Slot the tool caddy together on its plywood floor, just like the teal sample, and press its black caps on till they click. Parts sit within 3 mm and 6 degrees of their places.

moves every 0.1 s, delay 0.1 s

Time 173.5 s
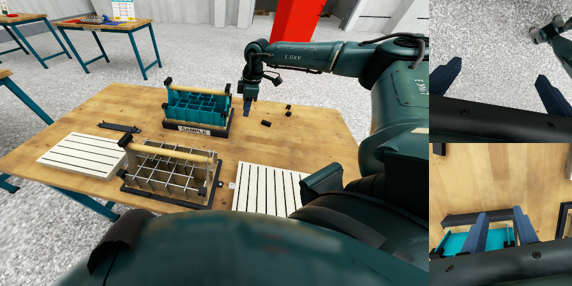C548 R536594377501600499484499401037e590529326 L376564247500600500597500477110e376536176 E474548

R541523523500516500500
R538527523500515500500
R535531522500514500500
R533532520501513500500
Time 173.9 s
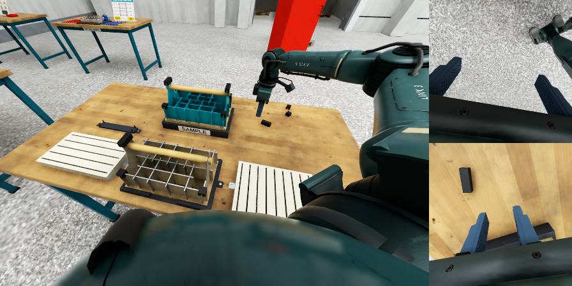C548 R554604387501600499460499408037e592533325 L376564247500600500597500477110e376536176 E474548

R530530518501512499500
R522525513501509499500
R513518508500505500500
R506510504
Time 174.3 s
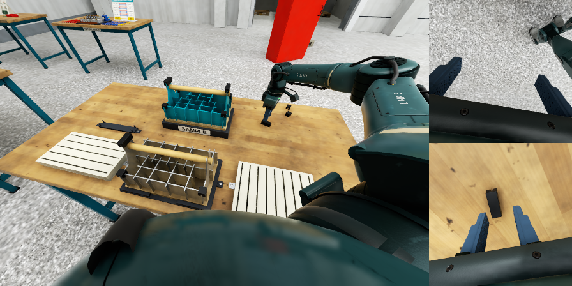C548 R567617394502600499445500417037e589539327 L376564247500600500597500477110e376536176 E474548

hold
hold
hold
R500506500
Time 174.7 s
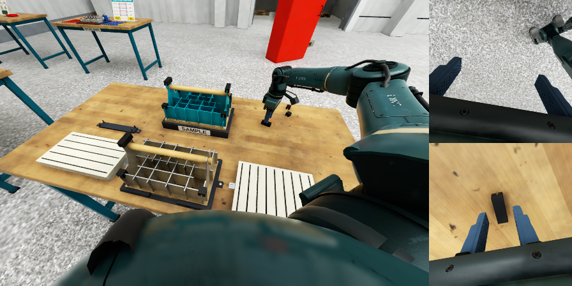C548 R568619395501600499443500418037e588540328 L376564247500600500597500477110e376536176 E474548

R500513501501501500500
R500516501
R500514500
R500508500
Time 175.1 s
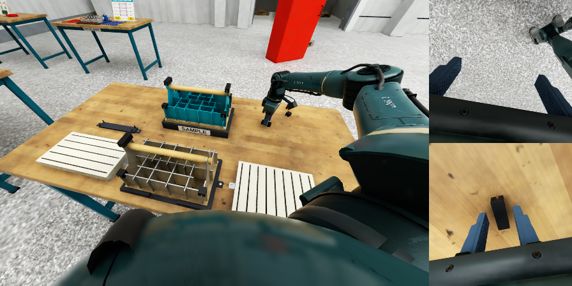C548 R568624395501600499443500418037e587542328 L376564247500600500597500477110e376536176 E474548

R500503500
hold
R500500500500500500463
hold
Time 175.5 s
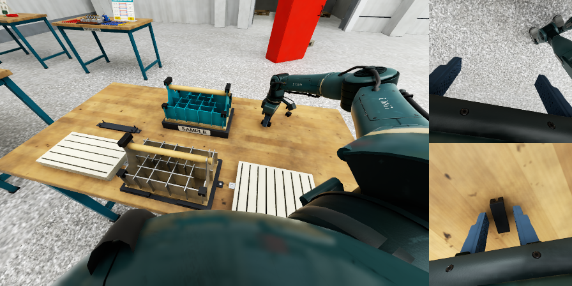C548 R568626395501600500443500418037e587543328 L376564247500600500597500477110e376536176 E474548

hold
hold
hold
hold
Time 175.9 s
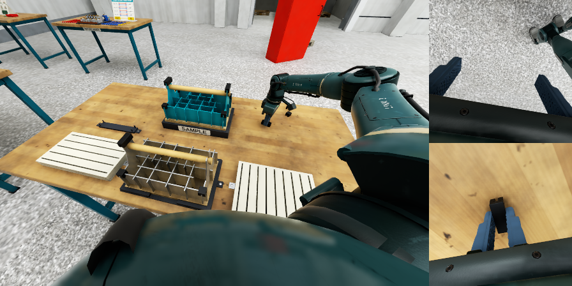C548 R568626395501600500443500418017e587543328 L376564247500600500597500477110e376536176 E474548

R500498500
R500489500
R499479498500501500500
R491471490500504500500
R482467480499508500500
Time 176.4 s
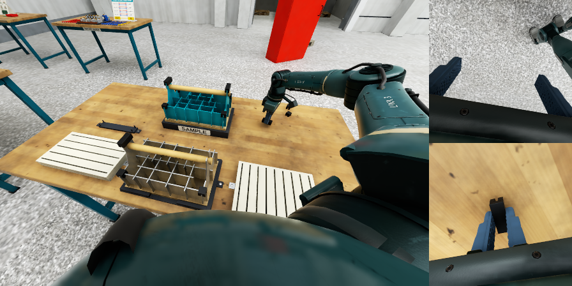C548 R568621395501600500442501418017e589541327 L376564247500600500597500477110e376536176 E474548

R475471471499512500500e516483489
R470478466500515500500
R468481463500516500500
R467481463499516501500
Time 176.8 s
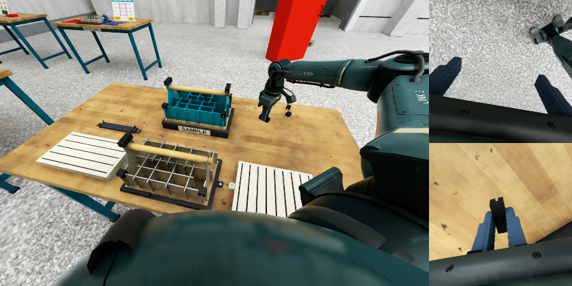C548 R558609384502600500429501429017e596534322 L376564247500600500597500477110e376536176 E474548

R467480463499516501500
R467481463499516500500
R467481463499515500500
R467480463499515500500e496489502
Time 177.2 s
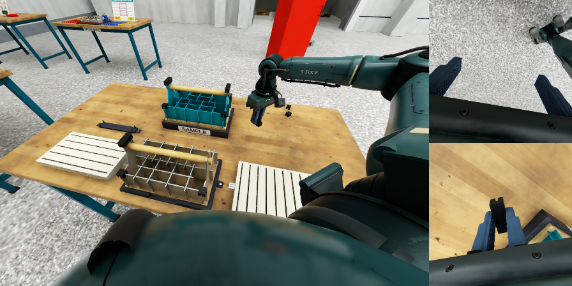C548 R543601368501600500414501448017e599532320 L376564247500600500597500477110e376536176 E474548

R467480463499516500500
R467480463499516500500
R468481463499515500500
R468481464500515501500
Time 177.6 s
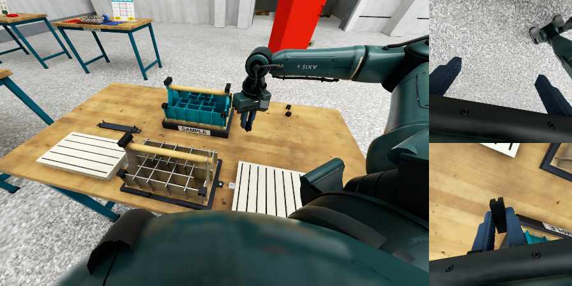C548 R529592352502600500405502470017e596528321 L376564247500600500597500477110e376536176 E474548

R468480464500516501500
R467481463499516500500
R467484462499516500500e471482512
R467487462500516500500e469480511
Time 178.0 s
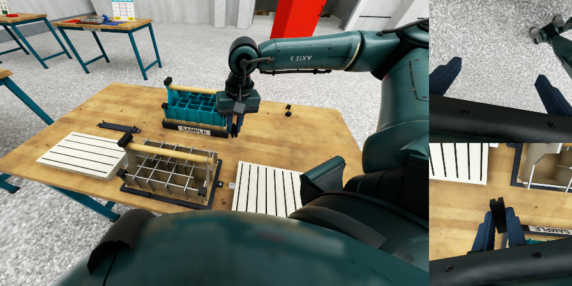C548 R514583336501600500400501493017e588522326 L376564247500600500597500477110e376536176 E474548

R467492463500516500500e466483511
R469498465499516501500e465488510
R477504474499512501500e472492507
R486508484499507500500
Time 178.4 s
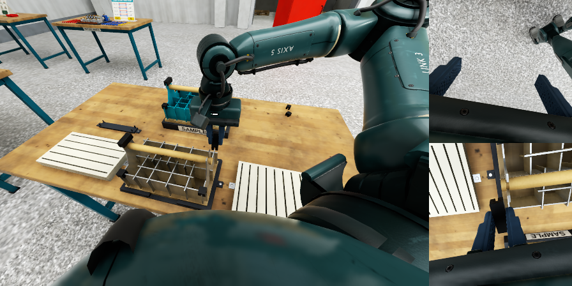C548 R500579320501600500401501517017e574515331 L376564247500600500597500477110e376536176 E474548

R493506493500503500500
hold
R500500500
hold
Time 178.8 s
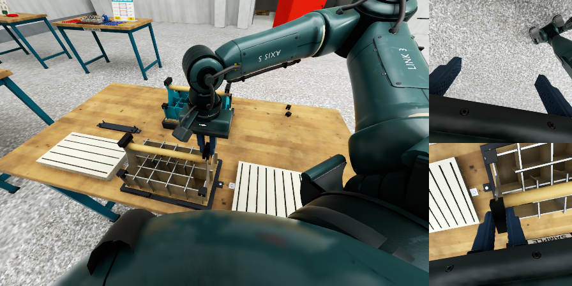C548 R496582316501600500403501523017e568514332 L376565247500600500597500477110e376537176 E474548

hold
R500503501
R500507501
R500508500
R500508500
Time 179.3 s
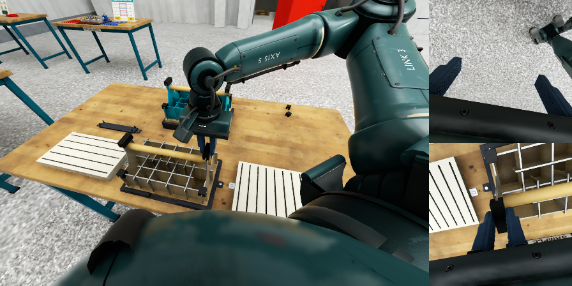C548 R496583316501600500403501523017e568515332 L376565247500600500597500477110e376537176 E474548

R500509500
R500511500
R500511500
R501512500500501500500
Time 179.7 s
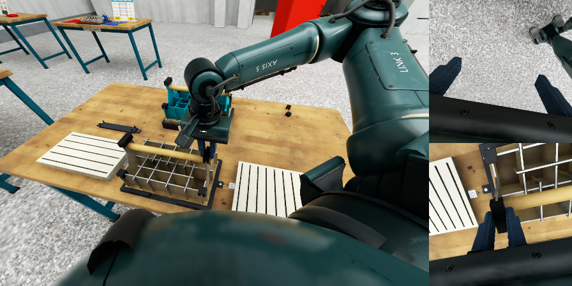C548 R496587316501600500403501523017e567517333 L376565247500600500597500477110e376536176 E474548

R501512500
hold
R501507500
R501503500
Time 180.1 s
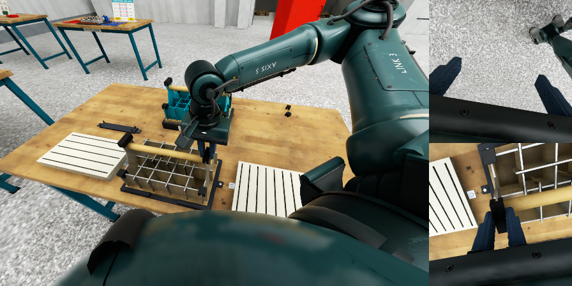C548 R496587316501600501403500523017e567517334 L376565247500600500597500477110e376537176 E474548

R501499500
R501496500
R500495500
R500496500
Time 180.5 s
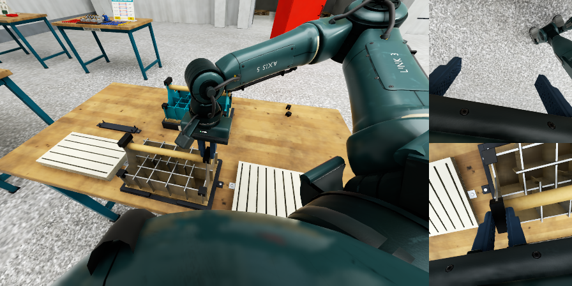C548 R496586316501600501403501524017e568517333 L376564247500600500597500477110e376537176 E474548

hold
hold
R501501500
R501503500500499500520
R500503500
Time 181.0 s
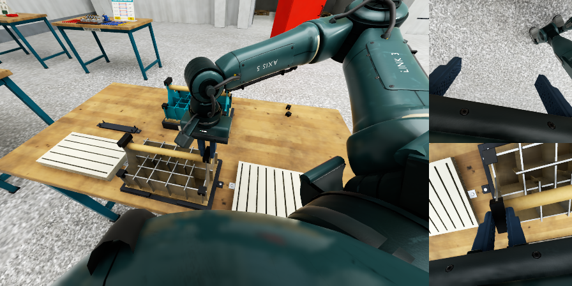C548 R496586316501600501403501524017e568517333 L376564247500600500597500477110e376536176 E474548

hold
hold
R500498500
R500491500
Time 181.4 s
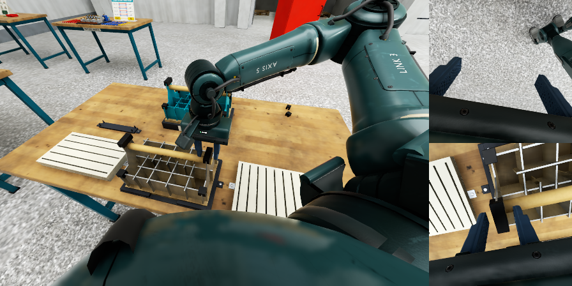C548 R496587316501600501403501523037e567517333 L376565247500600500597500477110e376536176 E474548

R501481500
R507471503
R514465507e521487489
R526470513e532493486
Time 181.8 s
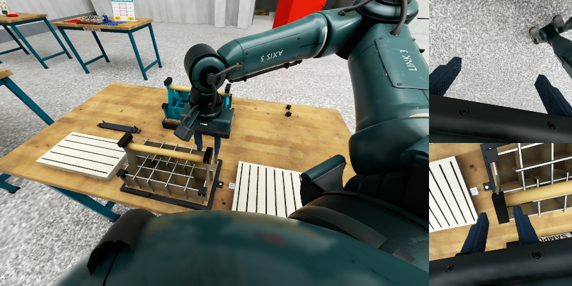C548 R497579317501600501403501523037e570514331 L376565247500600500597500477110e376537176 E474548

R536478517499500500500
R539483519
R536485518
R528489514
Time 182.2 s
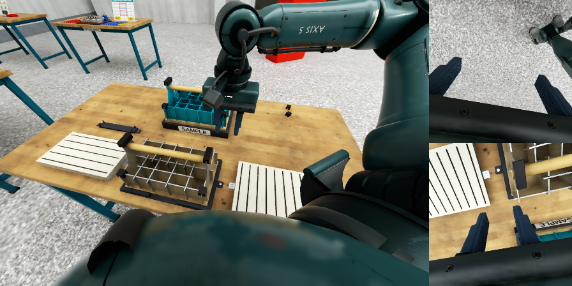C548 R511568323500600500403500523037e586515324 L376564247500600500597500477110e376536176 E474548

R519493509
R510497505
hold
R500500500
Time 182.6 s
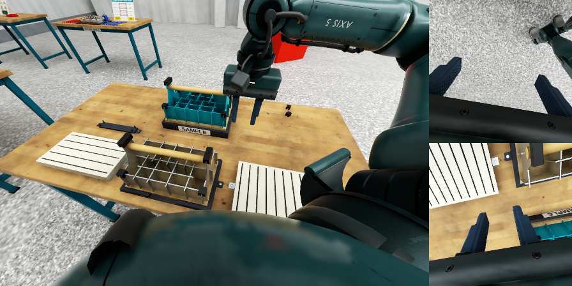C548 R520565327500600500403500523037e594518320 L376564247500600500597500477110e376536176 E474548

hold
hold
hold
B497498496
B487493485
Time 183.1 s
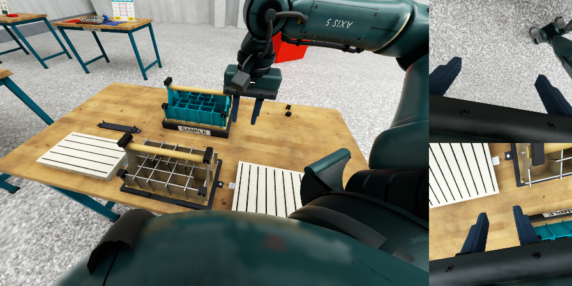C548 R520565328501600500403501523037e594518320 L376564247500600500597500477110e376536176 E474548

B473485469
B460479456
B453476448
B452476447
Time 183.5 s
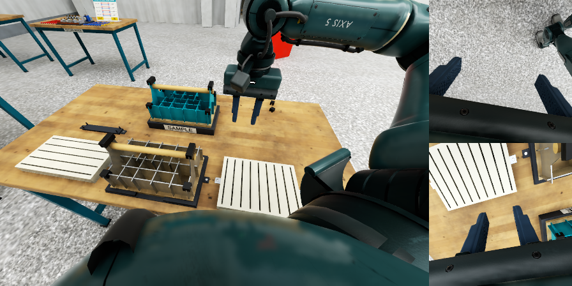C548 R520565328501600499403501523037e595517320 L376565247501600500597499477110e377536176 E474548

B457478452
B467482462
B480489476
B493496490
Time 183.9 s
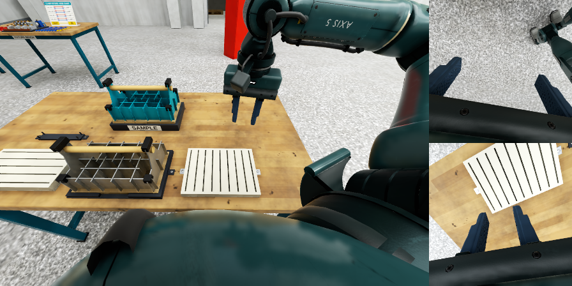C548 R520565328500600500403500523037e594518321 L376564247500600500597500477110e376537177 E474548

B499498495
B500495490
B497490481
B494485473
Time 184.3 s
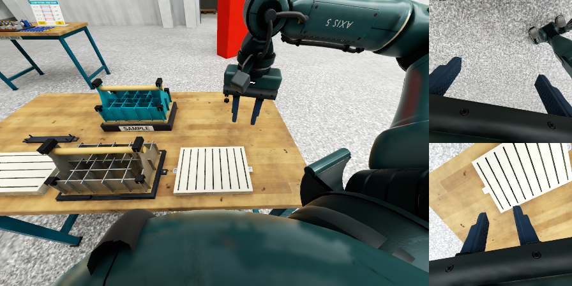C548 R520565328501600500403501523037e595517320 L376565247501600500597499477110e377536176 E474548

B492482467
R500500500 B492479461
B491476455
B489473449
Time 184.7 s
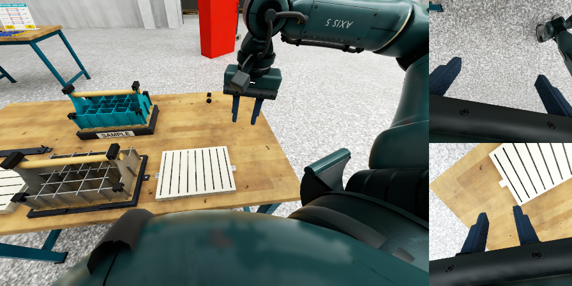C548 R520565328501600500403501523037e595518320 L376565247501600500597500477110e377537176 E474548

B487471444
B486469440
B486467436
B486465433
